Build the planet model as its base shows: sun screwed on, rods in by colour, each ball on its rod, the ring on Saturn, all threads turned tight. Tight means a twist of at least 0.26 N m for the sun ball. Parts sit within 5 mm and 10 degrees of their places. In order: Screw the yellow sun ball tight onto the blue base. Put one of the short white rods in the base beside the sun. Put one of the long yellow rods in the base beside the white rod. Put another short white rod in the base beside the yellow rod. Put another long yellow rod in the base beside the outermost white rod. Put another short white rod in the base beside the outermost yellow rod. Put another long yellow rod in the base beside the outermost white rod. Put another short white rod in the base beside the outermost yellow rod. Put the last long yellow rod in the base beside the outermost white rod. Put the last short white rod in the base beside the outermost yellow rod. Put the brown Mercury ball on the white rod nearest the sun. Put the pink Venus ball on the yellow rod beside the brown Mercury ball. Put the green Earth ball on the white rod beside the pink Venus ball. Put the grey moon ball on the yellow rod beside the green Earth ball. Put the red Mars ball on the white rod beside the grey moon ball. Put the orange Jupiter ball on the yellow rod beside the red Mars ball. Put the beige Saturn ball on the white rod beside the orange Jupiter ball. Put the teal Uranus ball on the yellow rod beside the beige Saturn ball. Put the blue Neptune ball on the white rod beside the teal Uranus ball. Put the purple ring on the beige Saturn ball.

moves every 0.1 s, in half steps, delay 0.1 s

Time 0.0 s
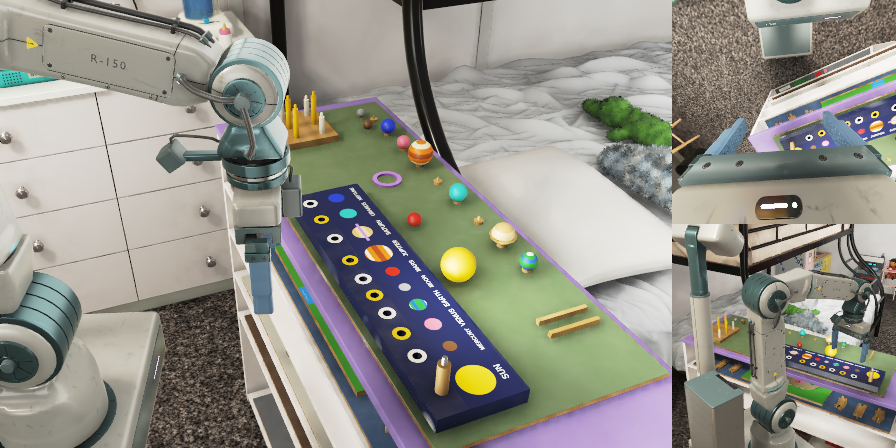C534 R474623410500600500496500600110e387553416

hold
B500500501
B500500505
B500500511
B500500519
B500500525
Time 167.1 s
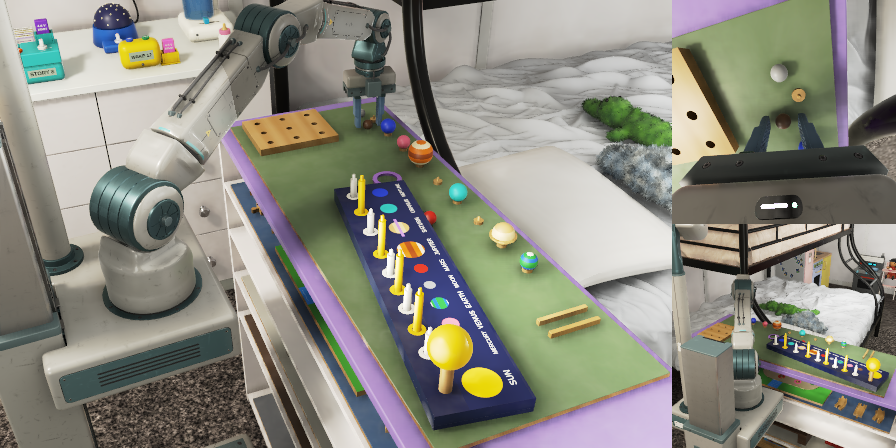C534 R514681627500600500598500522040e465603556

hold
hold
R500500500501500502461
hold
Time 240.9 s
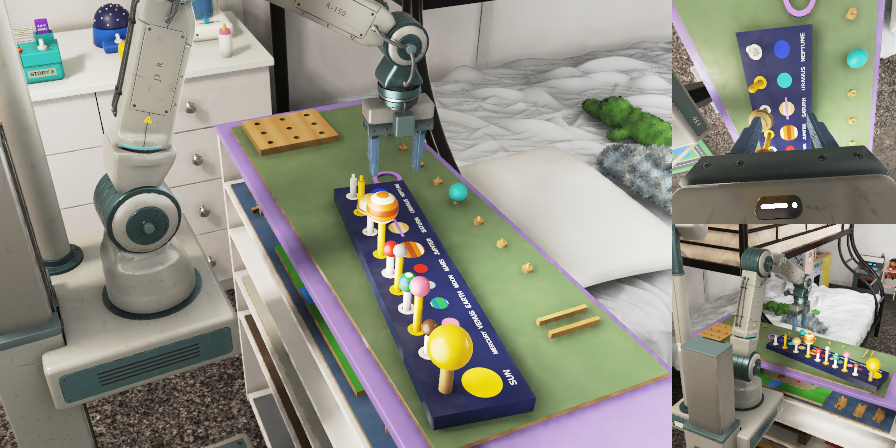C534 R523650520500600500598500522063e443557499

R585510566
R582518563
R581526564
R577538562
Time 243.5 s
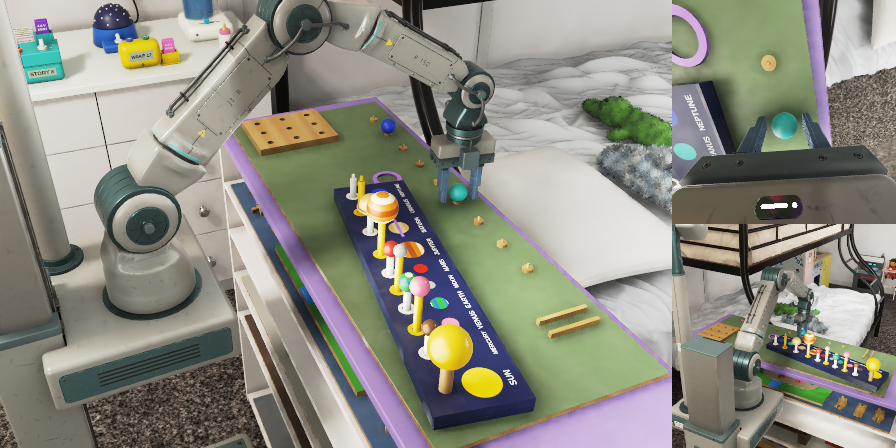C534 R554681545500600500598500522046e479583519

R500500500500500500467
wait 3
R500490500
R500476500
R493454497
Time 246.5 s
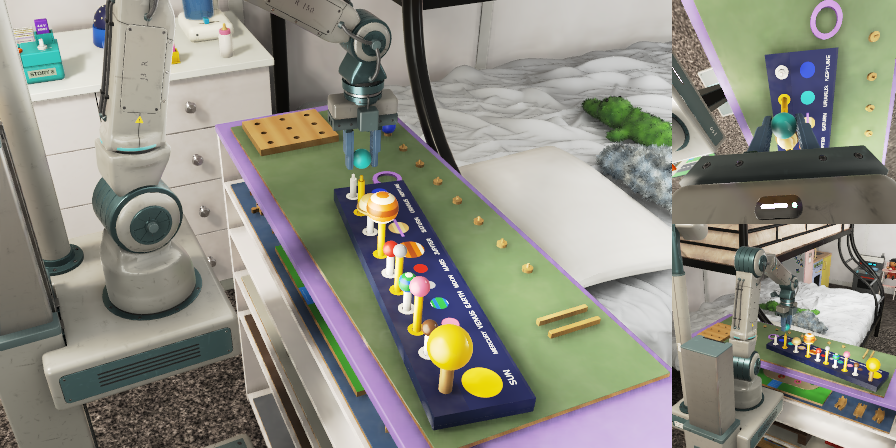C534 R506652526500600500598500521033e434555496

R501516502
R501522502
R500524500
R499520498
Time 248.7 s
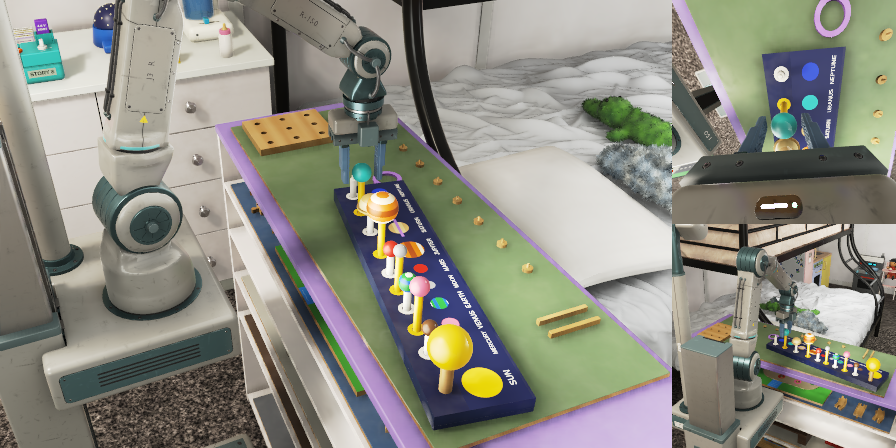C534 R507659527500600500597500522051e437556498

hold
hold
R502490499
R501478502
R502458511
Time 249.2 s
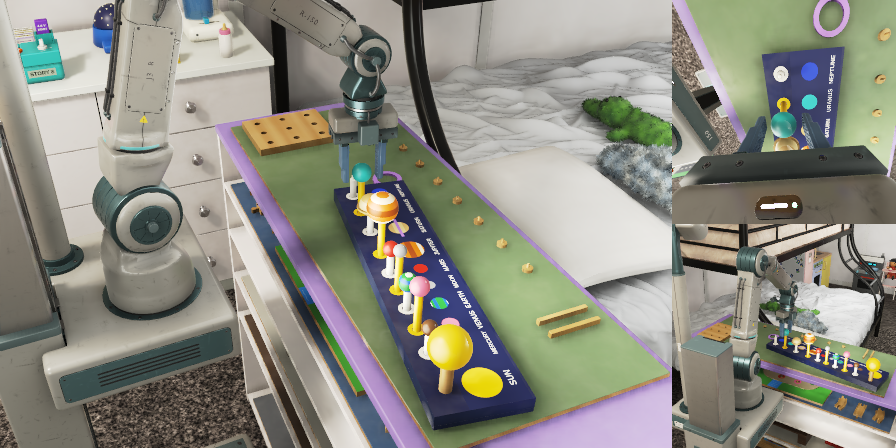C534 R507658527500600500598500522051e436555498

R505444526
R511442553
R516454578
R519472598
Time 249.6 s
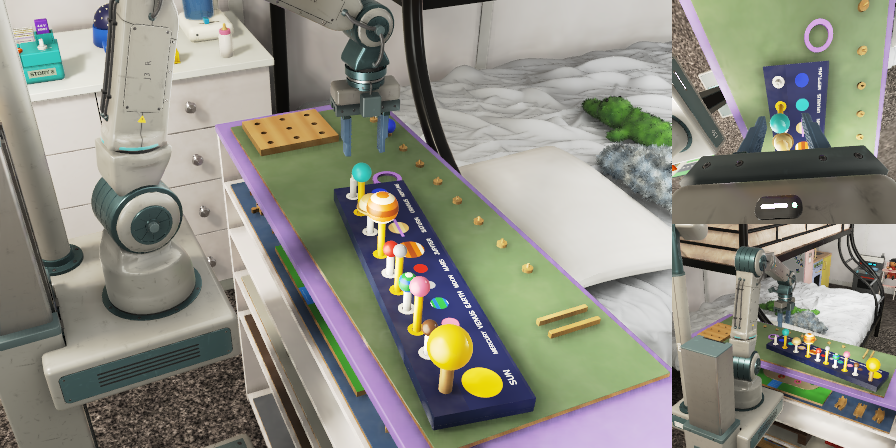C534 R508647534500600500598500522051e435555498

R522488605
R523500607
R522508605
R520514607
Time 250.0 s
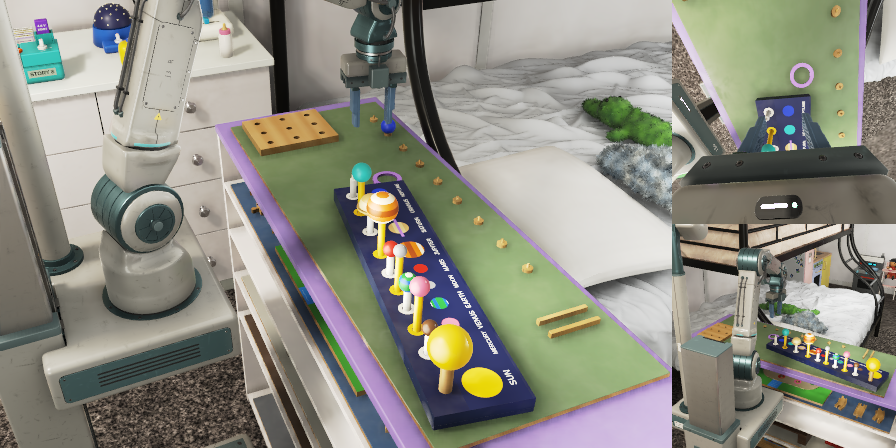C534 R513645556500600500598500522051e443558508

R520516607
R522518605
R521518604
R521520604
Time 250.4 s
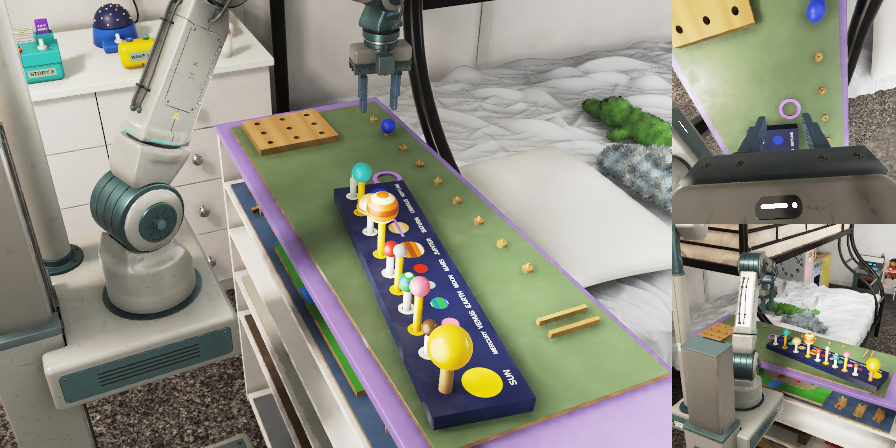C534 R517648578500600500598500522051e452566521

R521522604
R522528603
R521532601
R519540598
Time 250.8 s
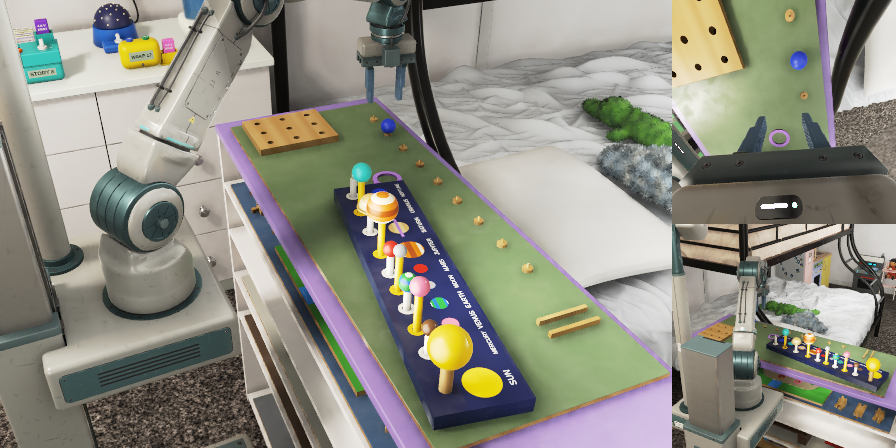C534 R522653600500600500598500522051e460578536

R517548592
R515556569
R511558546
R507546522
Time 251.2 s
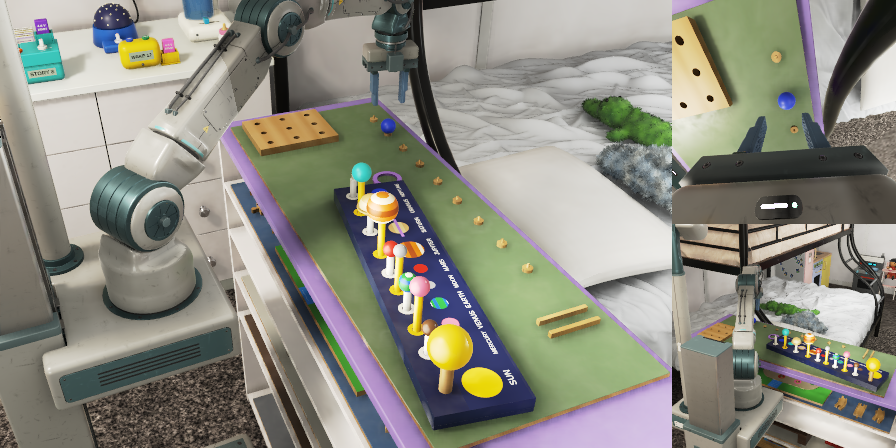C534 R525663617500600500598500522051e467596550

R503530508
R500514500
R499504498500500500500
hold
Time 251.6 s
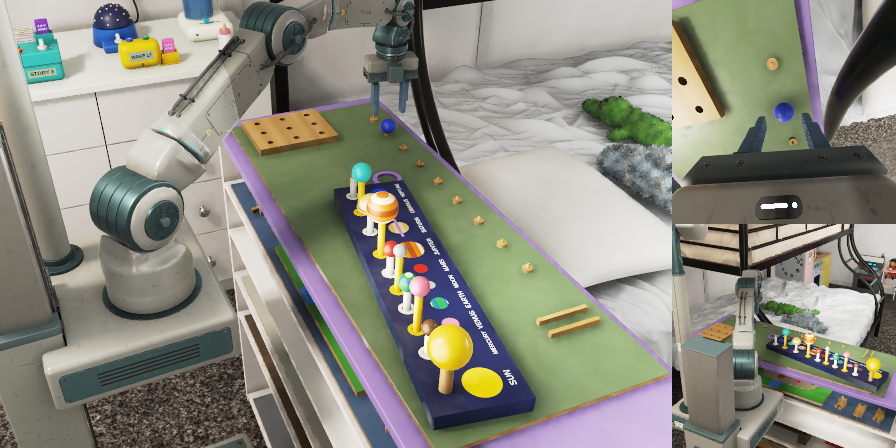C534 R525669618500600500598500522051e468601552

hold
hold
R501510497
R501522497
R501542497e509506499
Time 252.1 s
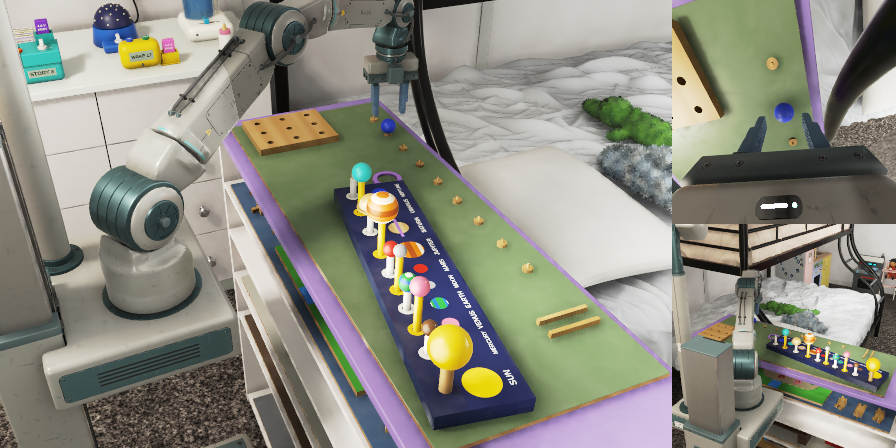C534 R525670618500600500598500522051e468601552

R499552498
R499546498
R500530500
R500514500
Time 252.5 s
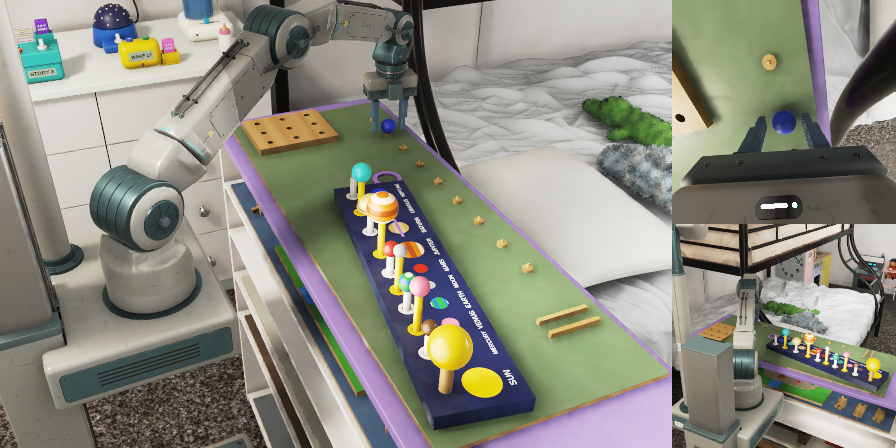C534 R525679618500600500598500522051e470602552

hold
hold
hold
R500500500500500500460
R500500500500500500460
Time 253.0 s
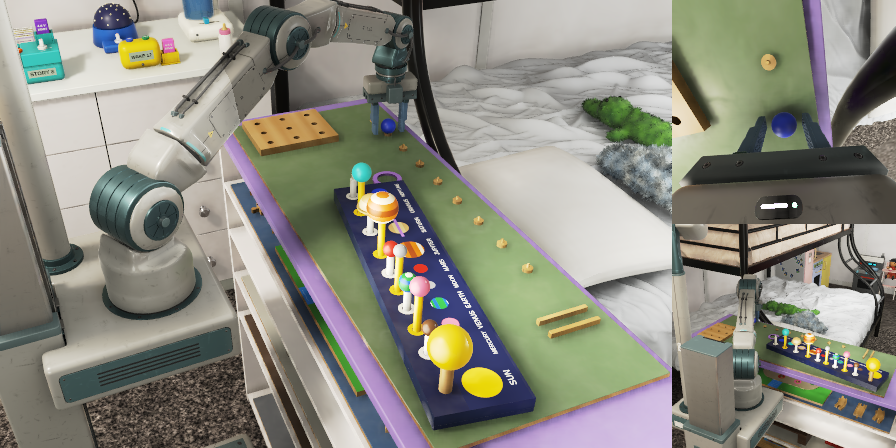C534 R525681618500600500598500522051e470603553

R500500500500500500467
hold
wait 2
R500490500
R499478498
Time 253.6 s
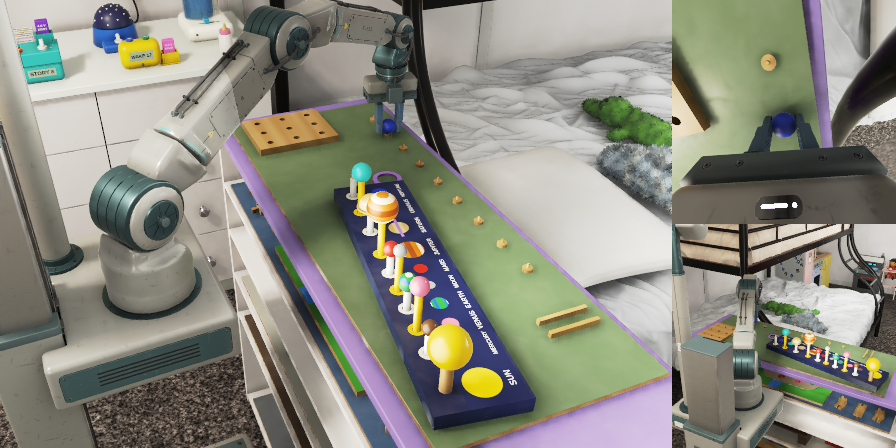C534 R525681618500600500598500522032e470603553

R498456489
R493442476
R487434451
R479436428
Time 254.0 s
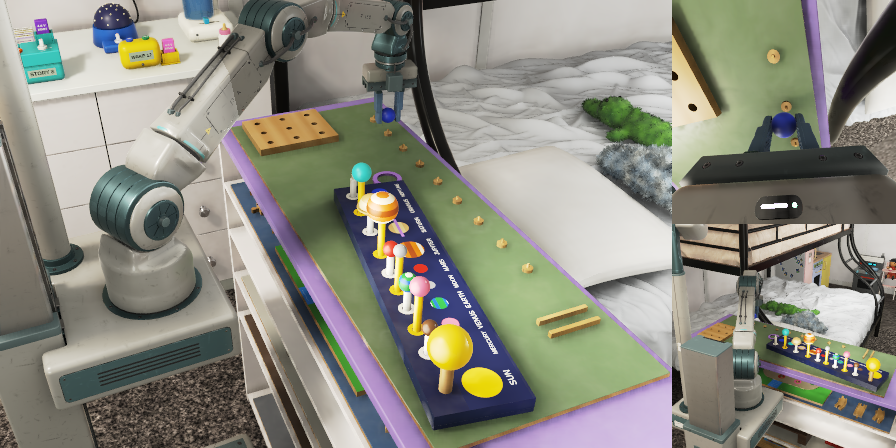C534 R525673616500600500598500522032e468598550

R475444411
R473454405
R474462402
R474464402
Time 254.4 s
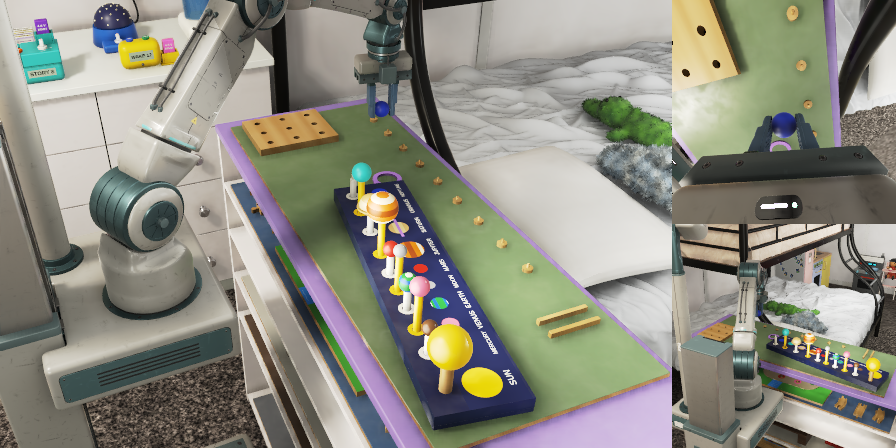C534 R519660597500600500598500522032e461580537

R473468401
R473472401
R472474399
R472476399
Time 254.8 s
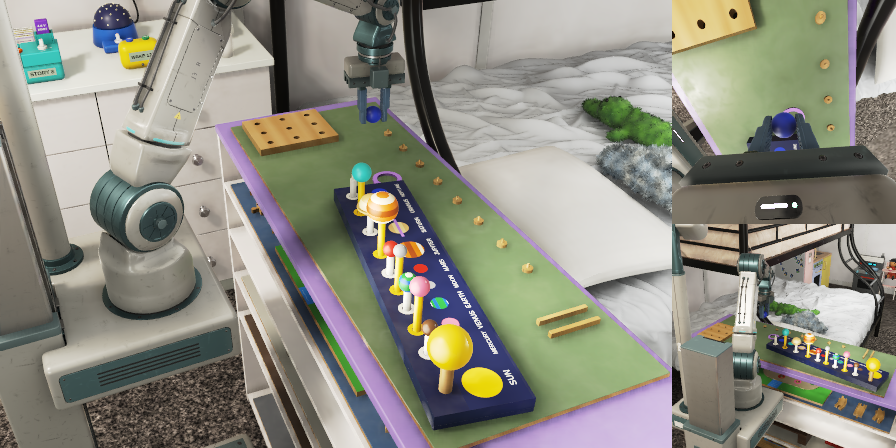C534 R514655578500600500598500522032e453567523

R473480398
R473486398
R473496398
R473508405
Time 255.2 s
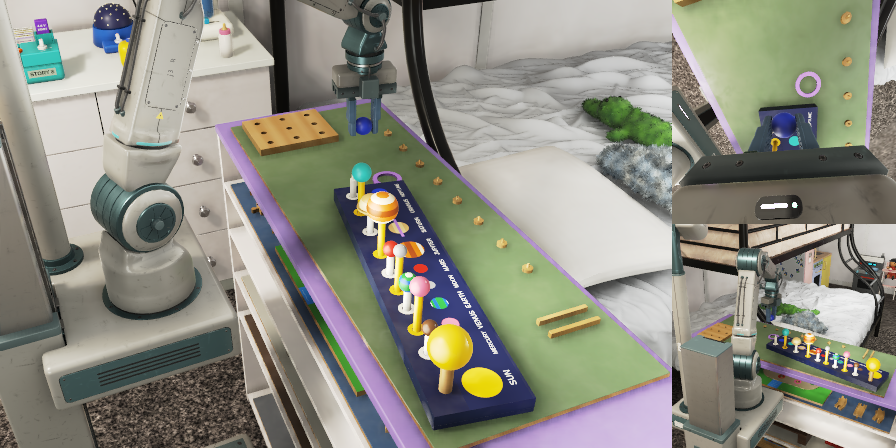C534 R508651557500600500598500522032e443559509

R479526428
R488540453
R495540477
R497530492
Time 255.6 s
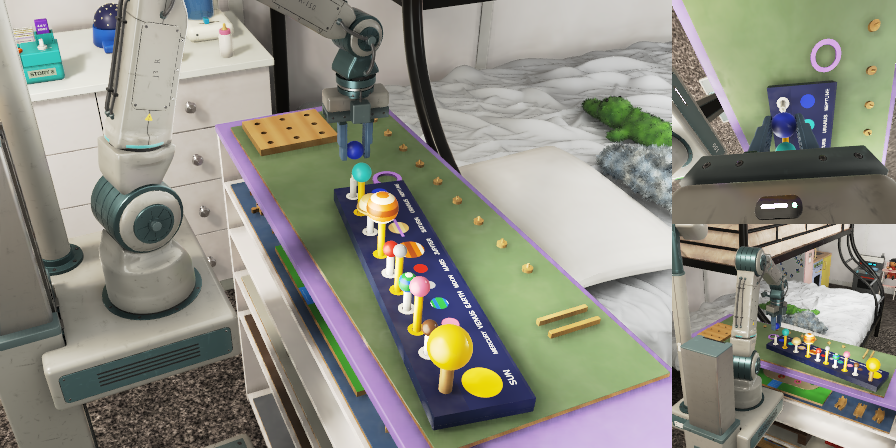C534 R504657541500600500598500522032e437556502

R499514498
hold
hold
R500500500
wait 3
R498506501
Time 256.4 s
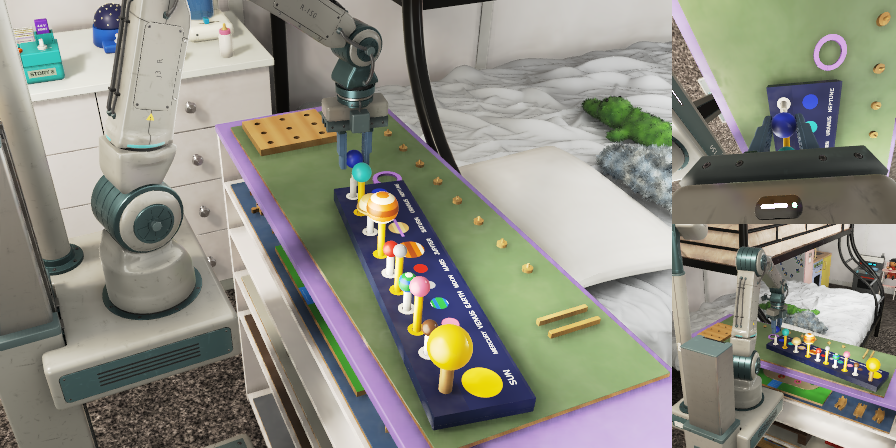C534 R504660540500600500598500522032e438556503

R499514503
R499522503
R498522501
R499520498
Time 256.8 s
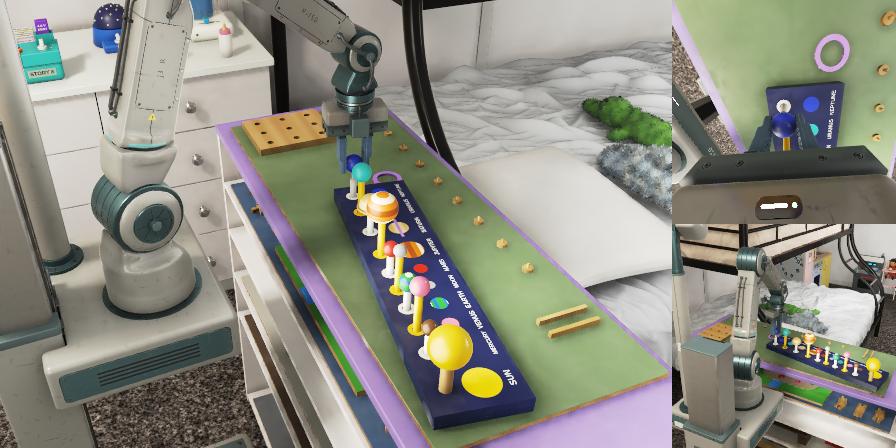C534 R504662541500600500598500522032e440557504

R500514500
R500508500
R500504500
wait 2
R500512500
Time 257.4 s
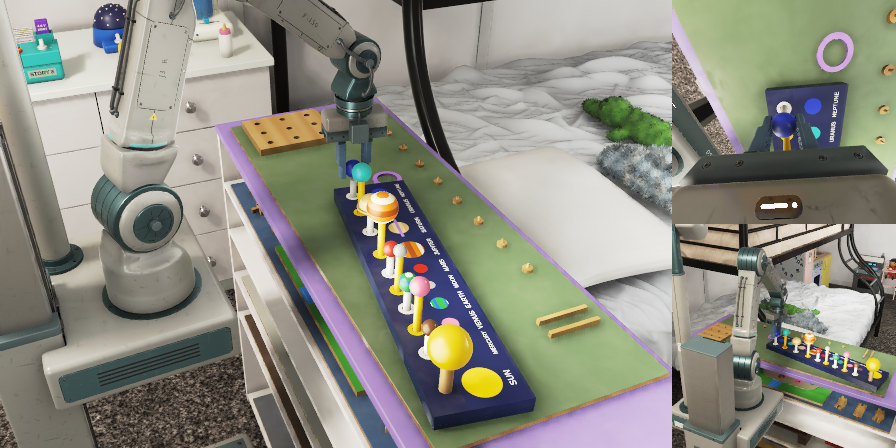C534 R503665541500600500598500522032e441557505

R500520500
R500524500
R500524500
R500522500
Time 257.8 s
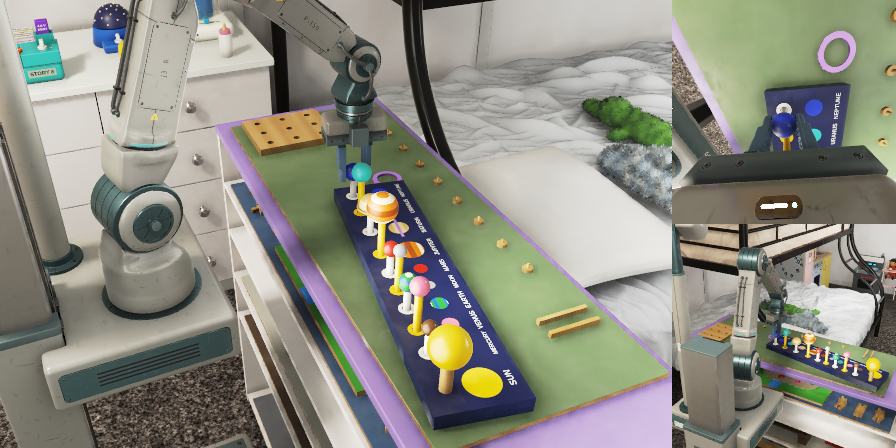C534 R503667541500600500598500522032e442557505

hold
hold
R500512500
R500502500
R500500500
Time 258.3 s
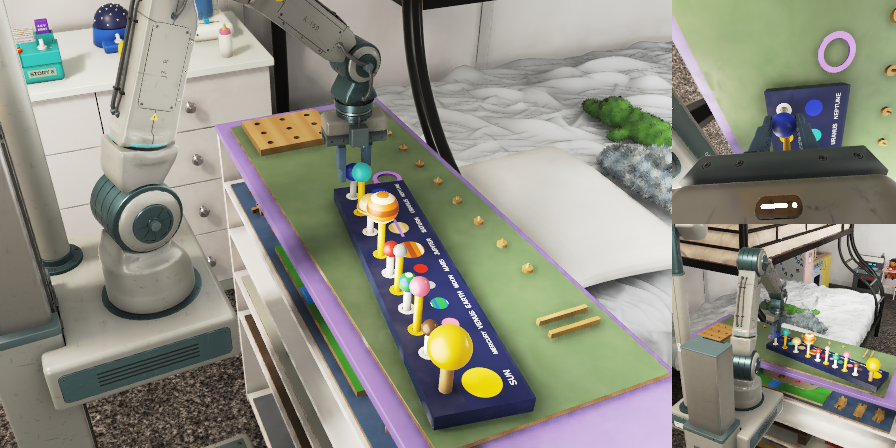C534 R503667541500600500598500522032e442558505

R500500500500500500518
hold
hold
hold
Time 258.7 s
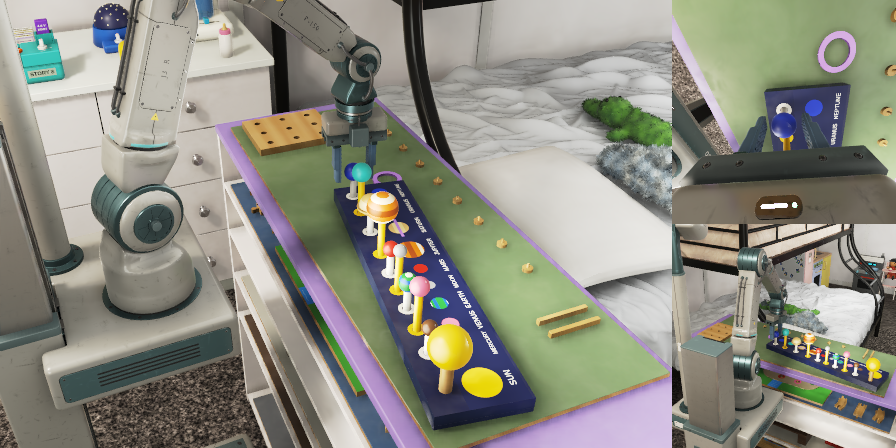C534 R503667541500600500598500522050e441558505

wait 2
R500490500
R500476500
R507456507
R515442519
R530446542
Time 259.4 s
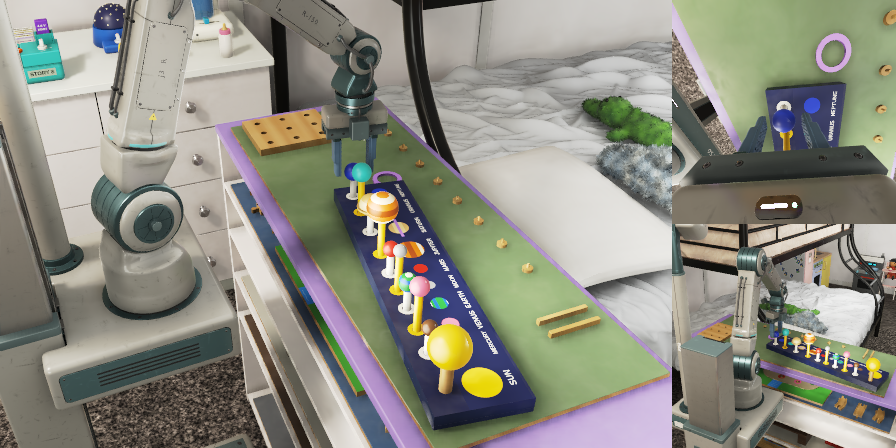C534 R503663541500600500598500522050e440557504

R544462562500500500526
R555490579
R558514584
R552544576
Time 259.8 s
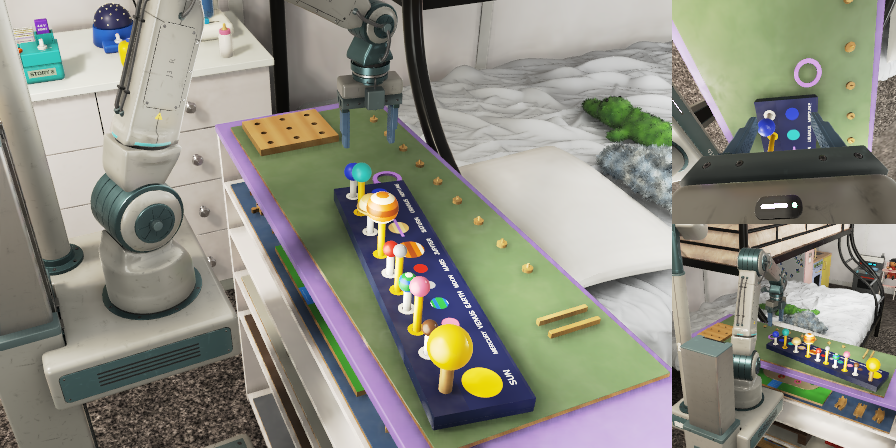C534 R511654551500600500598500522076e445559509

R542566561
R526578536
R514574517
R505556504
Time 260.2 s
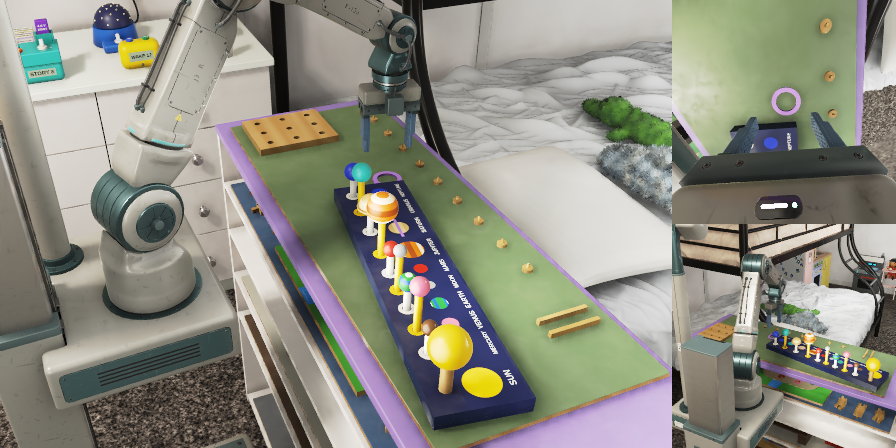C534 R521666566500600499598500522076e457568521

R501534502
R500516500
hold
hold
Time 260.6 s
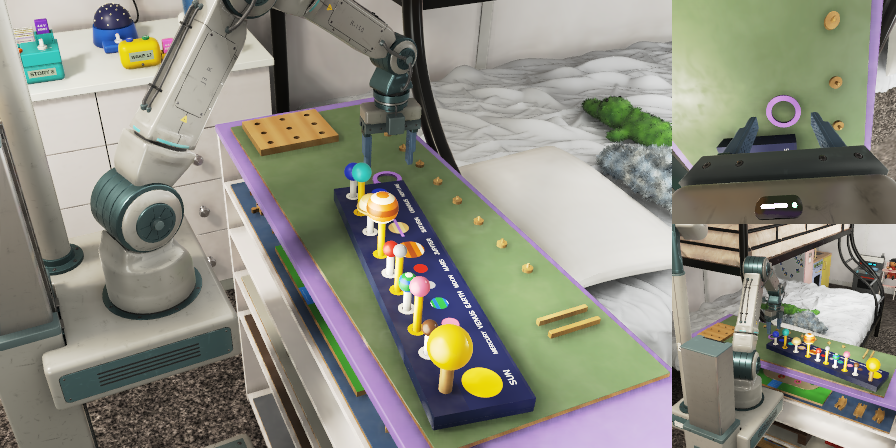C534 R522674567500600500598500522076e460571524

hold
hold
R499508498e506502494
R499516498
R499530498
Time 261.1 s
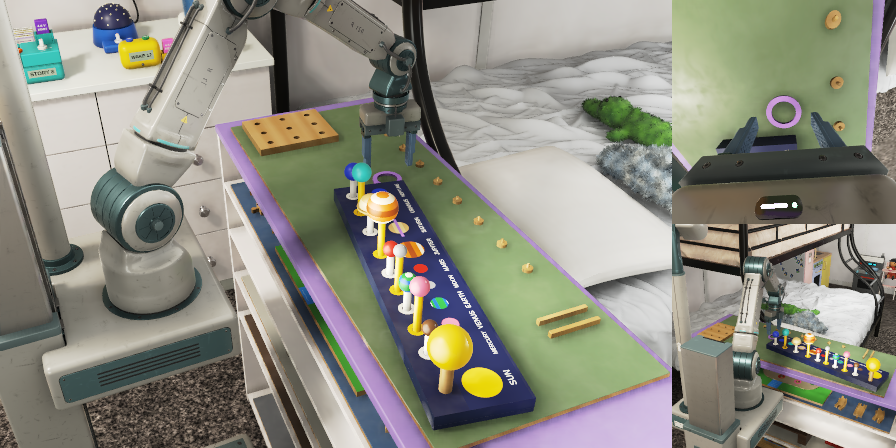C534 R522674567500600500598500522076e460571523

R499538498
R499536498
R501524497
hold
